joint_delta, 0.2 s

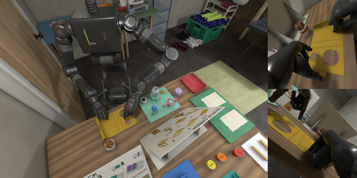R joints 8 17 -42 95 -14 -20 30, 465 1 9, 53 26 -81, 67 46 58, 0, tips 21 44 80, 17 51 125, 6 43 75, -10 40 67, -22 38 60. L joints 42 51 -66 108 40 -46 28, 451 166 54, 6 -3 -100, -84 53 -7, 63, tips 15 5 125, 18 -100 126, 5 -47 94, -10 -40 66, -21 -39 60. Torso joints 359. Base. Camera 811 208 830, -58 0 -81, 6 100 -4

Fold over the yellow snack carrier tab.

R501498499490500501500500t500500500i500502500m500500501r500500500l500500500 L501500500499501500499508t500508498i497494497m501504482r500500500l499500499 B500500500
